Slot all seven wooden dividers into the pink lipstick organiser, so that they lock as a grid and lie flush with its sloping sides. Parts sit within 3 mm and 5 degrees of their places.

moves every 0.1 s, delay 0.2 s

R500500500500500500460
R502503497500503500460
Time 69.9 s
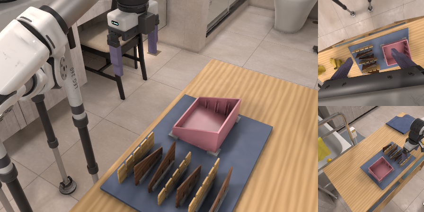C540 R488594400500600499559501580110e434569336

R504507493500507500460
R508515486500515500500
R512523480500523500500
R517531472500532500460
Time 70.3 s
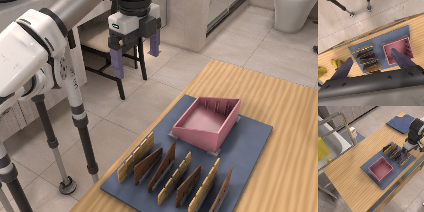C540 R490597397500600499567501574095e432570336

R521536467500538500460
R523540463500542499460e482499501
R524543460499544499469e487502499
R524543460499544499500e497515493
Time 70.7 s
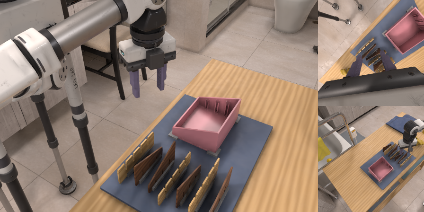C540 R498611385499600500594501533037e425571335

R524542461500543500500e503518492
R522538465500539499500e504513495
R519533469499535499500
R515526476499527499500
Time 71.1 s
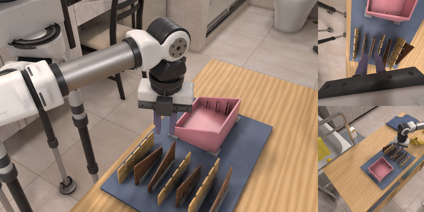C540 R507627370499600500597501476020e425576333

R511519483499519500500
R506510490500511500500
hold
R501500499500501499500
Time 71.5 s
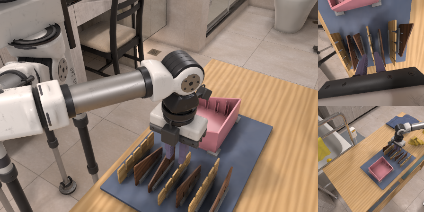C540 R512636362499600500586501449020e427577332

hold
hold
R499505501
R499511502
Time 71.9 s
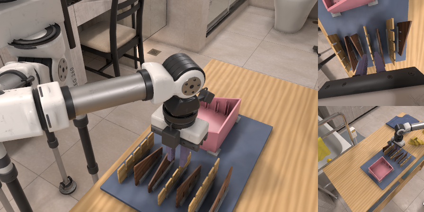C540 R512636362500600500585500448020e427577332

R499519502
R499525501
R499528501
R500527500
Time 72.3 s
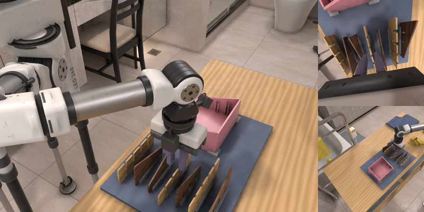C540 R511642363500600500585500448020e427580331

R500522500
R500516500
R500508500
hold
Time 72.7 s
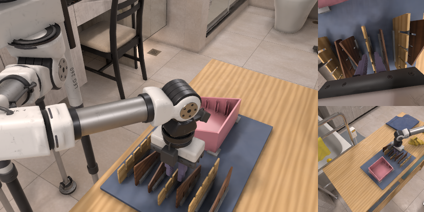C540 R511652363500600500585500448020e427584330

hold
R500500500500500500480
hold
hold
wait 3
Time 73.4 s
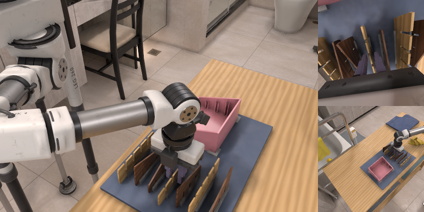C540 R511652363500600500585500448011e428584330

hold
hold
R500492500
R500483501
R503471509
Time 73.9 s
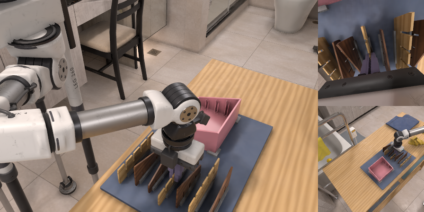C540 R511652363500600500585500448003e428584330

R506464519
R512459535e523493503
R516460548e536493506
R520469560e548489511
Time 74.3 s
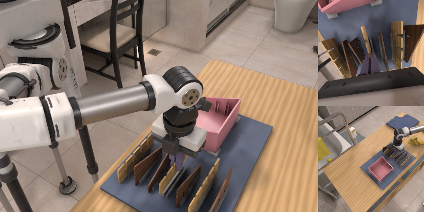C540 R513640368500600499585500448003e432579332

R522480566e557495513
R523495568e561502516
R523508565e559503520
R520516557
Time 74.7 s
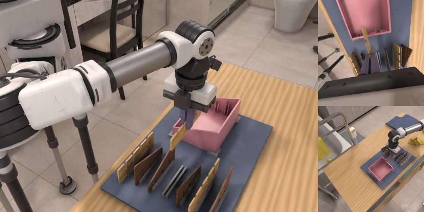C540 R521629392500600499585500448003e453577337

R516518548
R510517531
R506514516
R502508506
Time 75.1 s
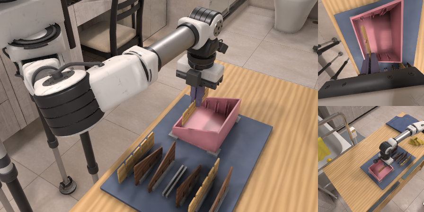C540 R528635413499600499585500448003e470577346

hold
hold
hold
R501502499
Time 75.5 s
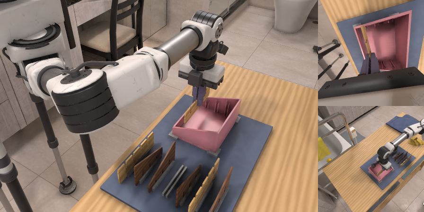C540 R529638416500600499585500448003e472578346

R501504499
R501508499
R500511499
R500514500
R500515500
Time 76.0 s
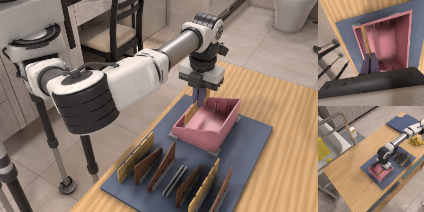C540 R529640416500600499585500448003e472579346

R500515500
R500515500
R500514500
R500513500
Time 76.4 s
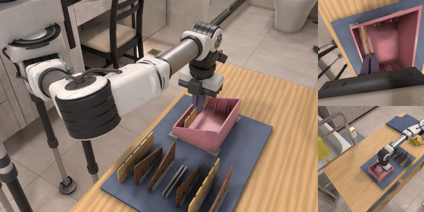C540 R529646416500600499585500448003e473582345

R500510500
R500506500
R500503500
hold
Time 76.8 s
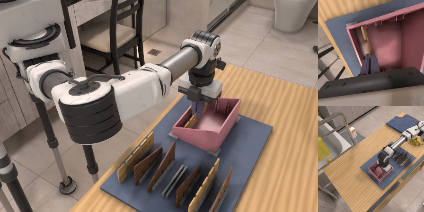C540 R529651416500600499585500448003e474584345

hold
R500501500500500500517
hold
hold
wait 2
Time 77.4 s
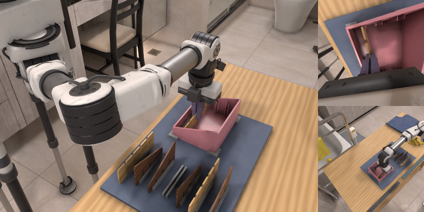C540 R529651416500600499585500448004e474584345

hold
R500497500
R500490500
R497480497
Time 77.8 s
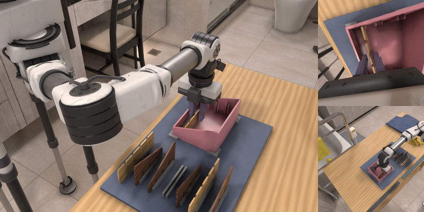C540 R529651416500600499585500448020e474584345

R492471492
R482468484
R472468475
R461475465
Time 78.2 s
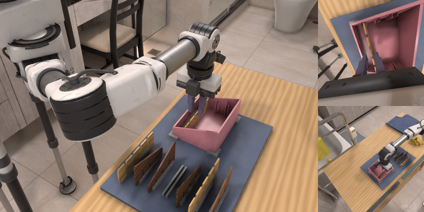C540 R526641413500600499585500448020e468579343

R454485459
R450495455
R449500454
R450502456
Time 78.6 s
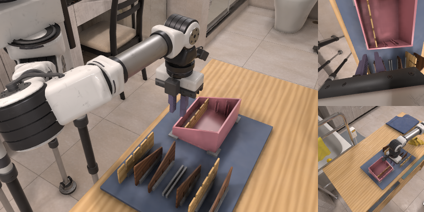C540 R509633397501600499585499448020e444578334

R455504460
R463506467
R474505476
R485504486
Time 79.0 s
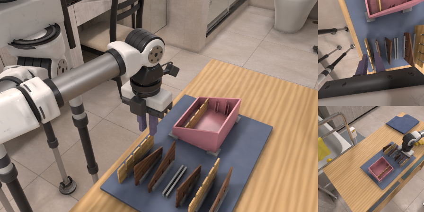C540 R491635381501600500585499448020e417585330

R494502494
hold
hold
R500507500
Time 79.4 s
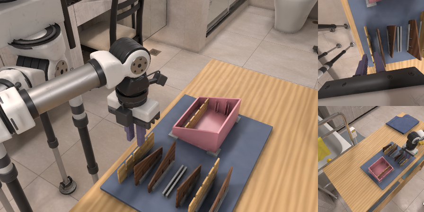C540 R487636377500600500585500448020e411588330

R500514500
R499523500
R500528500
R500526500
R500520500
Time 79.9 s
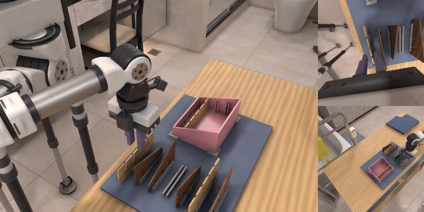C540 R487642378500600500585500448020e411591330

R500511500
R500504500
hold
R500500500500500500480
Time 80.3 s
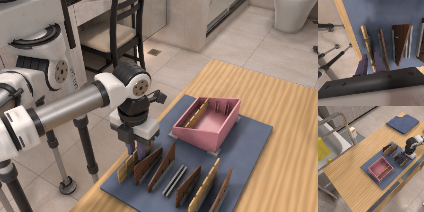C540 R487649378500600500585500448020e411594329

hold
hold
hold
hold
hold
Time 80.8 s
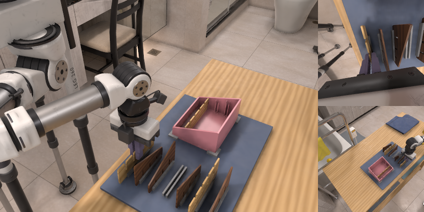C540 R487649378500600500585500448003e411594329

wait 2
R500492500
R501483501
R507471505
R515464511
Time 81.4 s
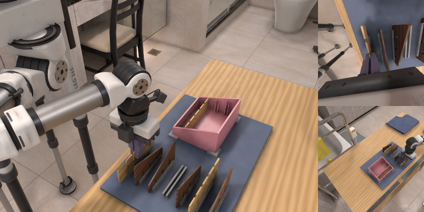C540 R487646378500600500585500448003e411592329

R528460520
R539461527
R550469534
R556479538
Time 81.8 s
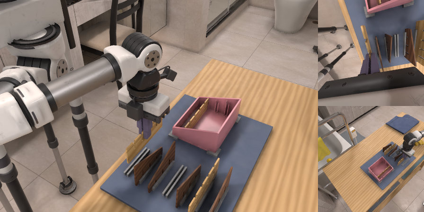C540 R497631384500600499585500448003e426582331

R559492541
R558502540
R554510537e564503523
R547514532e558520519
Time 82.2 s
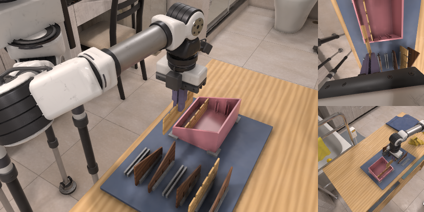C540 R520626400499600499585500448003e454574339

R535515524e544523514
R524512515
R512507507
hold
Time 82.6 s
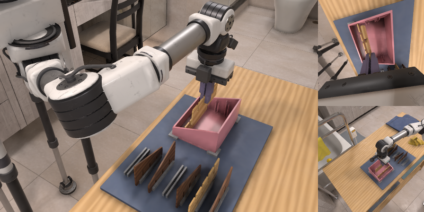C540 R535631411499600499585500448003e473580346

hold
R500500499
hold
R500501499
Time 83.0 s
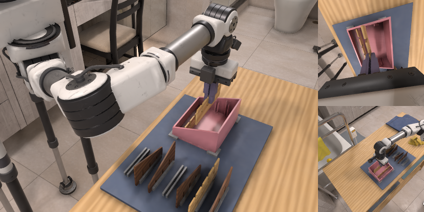C540 R536632411500600499585500448003e474580346

R500503499
R500506499
R500509500
R500511500
R500514500
